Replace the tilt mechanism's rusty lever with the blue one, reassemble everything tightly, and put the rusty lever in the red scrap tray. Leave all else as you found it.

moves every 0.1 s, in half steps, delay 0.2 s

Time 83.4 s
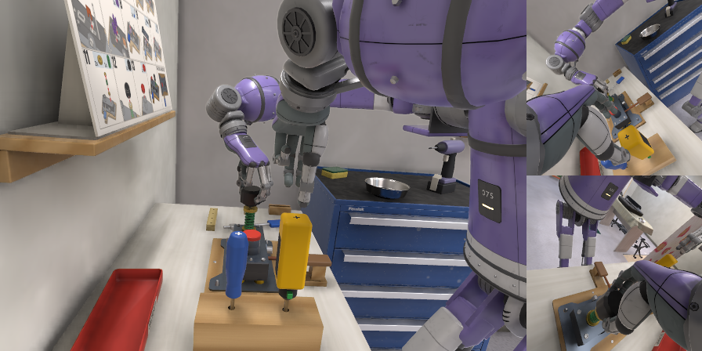C515 R498559430500600500570499428044t513517624i524576625m506576625r489543556e536500487 L515532360500600500506500400066t515494624i524413625m506413625r490460566e563489282

hold
R500494500500502500500 L500504500t500499500
R500484500500508500500 L502512499t500494500i500503500m500503500r500500499
R500472500500516500500 L502526499t500499500i500501500m500501500r500500499
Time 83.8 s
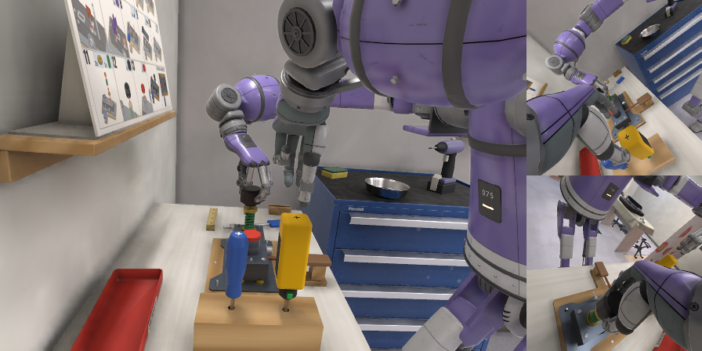C515 R498559430500600500570500428044t513517624i524576625m506576625r489543556e536500486 L515532360500600500506500400066t515494624i524413625m506413625r490460566e563489282

R504462499500526500500 L502548499t500497500i500502500m500502500
R519464504500536500500 L502562499500498500500t500489499i500506500m500506499r500500498
R549484513500548500500e565484567 L502564499t500498500i500501500m500501500r500500501
R577506519500556500500t503521496 L500554500t500503500r500500501
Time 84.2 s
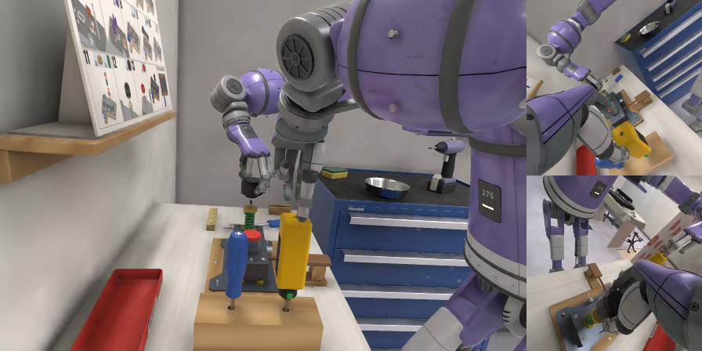C515 R498553430500600500559500419044t513517624i524576625m506576625r489543556e538498489 L515539359500600500506500400060t515490624i524415625m506415625r490460565e563492281

R591522522500562500500 L501540502i500498500
R590534520498562501500 L500524500t500496500i500505500m500505500
R581548514497560499500 L500510500t500495500i500505500m500505500
R569564510499556498500 Lt500495500i500505500m500505500
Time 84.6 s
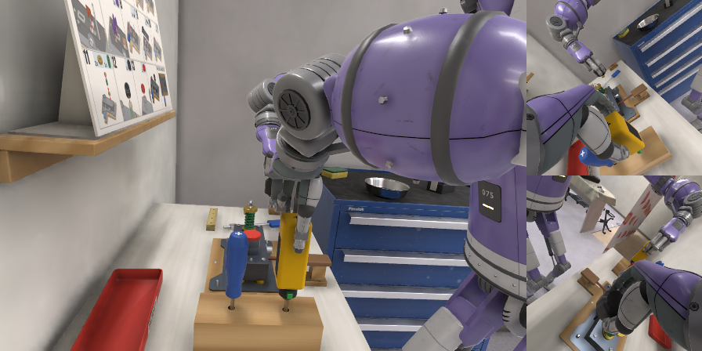C515 R514555434499600501521501402045t514517624i524576625m506576625r489543556e555496504 L515549359500600500507500400059t515490624i524416625m506416625r490460566e564497281

R553582508499552498500 Lt500496500i500505500m501505500
R539592505499546498500 Lt500496500i500505500
R530596502500542500500 Lt500496500i500505500m500505500
R523588502500536500500 Lt500496500i500505500m500505500
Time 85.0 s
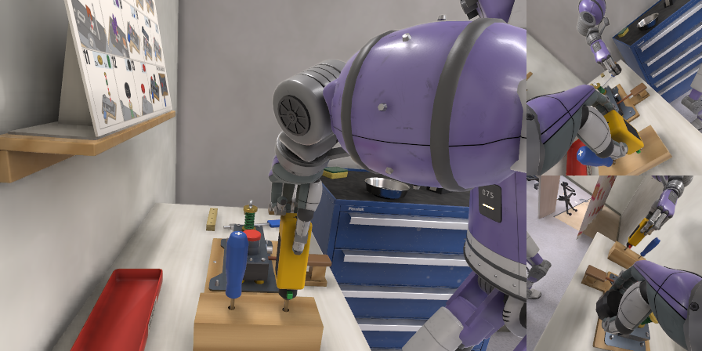C515 R527569436500600500482500402045t514517624i524576625m506576625r489543556e573498513 L515550359500600500507500400045t515483624i524423625m506423625r490460566e564497281

R516568499498528501500 Lt500501500i500505500m500505500
R512552500500520500500 Lt500499500i500501500m500501500
R506536501 Lt500489498i500503499m500503499r500500499
R501528502 Lt501479496i499506498m500505498r500500497
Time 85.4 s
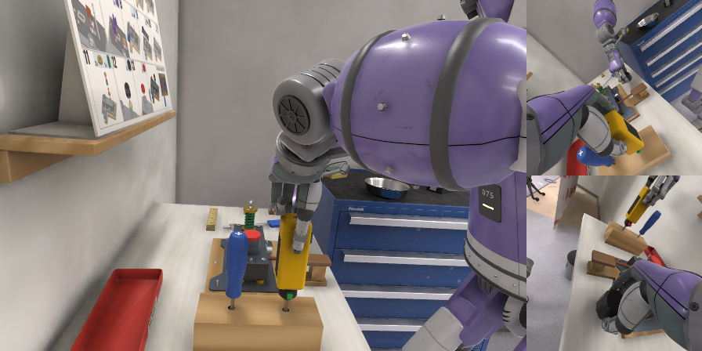C515 R532586436500600500459500409045t514517624i524576625m506576625r489543556e575502513 L515550359500600500507500400040t515483625i524428626m507428625r490460566e564497281

R500522500 Lt502477495i499510498m499509497
R500518500t501513498i499493499m500493498 Lt502479495r500500497
Rt500502500i500499500m500499500 Lt502479495i499512498m499511497r500500497
Rt500499500i500501500m500501500
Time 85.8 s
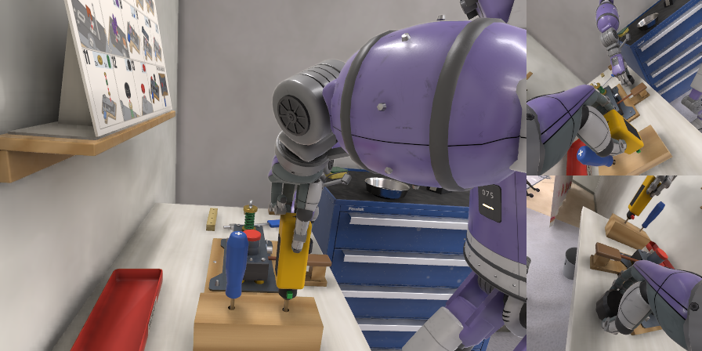C515 R532592436500600500457500410045t514517624i524576625m506576625r489543556e573504512 L515550359500600500507500400037t515479624i524427625m506427625r490460563e564497281

Rt500499500i500502500m500502500 Lm500511497r500500497
Rt500499500i500502500m500502500
Rt500498500i500503500m500503500 Lr500499497
Rt501493500i500507500m500507500r500499503
Rt501494500r501498506
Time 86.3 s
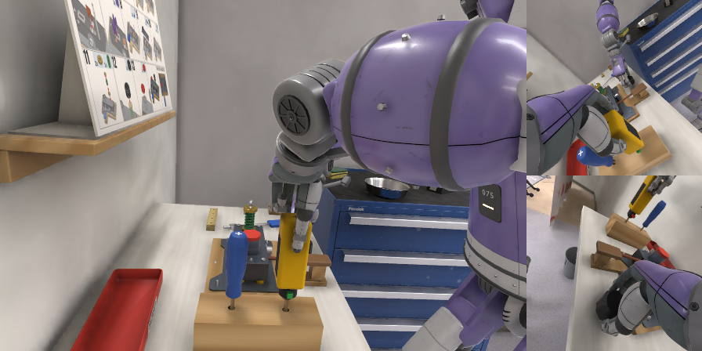C515 R532593436500600500457500410049t514514624i524578625m506578625r489543556e572504512 L515550359500600500507500400036t515479624i524428625m506428625r490460559e564497281

Rt501496500r501498508 Lr500499499
hold
Rr500500504
Lr500499499
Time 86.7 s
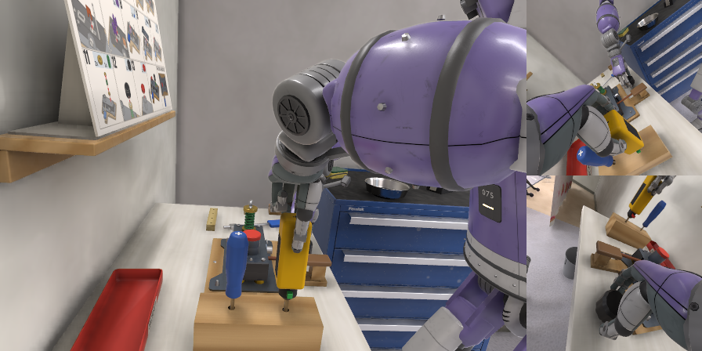C515 R532593436500600500457500410062t515508624i524585625m506585625r490541561e572504512 L515550359500600500507500400036t515479624i524428625m506428625r490459557e564497281

Rr500500502
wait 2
R500490500t500496500i500504500m500504500 L500488500t502474493i499514497m500513496
R500474500t500491500i500510500m500510500 L500472500t504461485i498521494m499519493
R500450500t500486500i500515500m500515500 L500444500t504457483i497523493m499521492e500470500
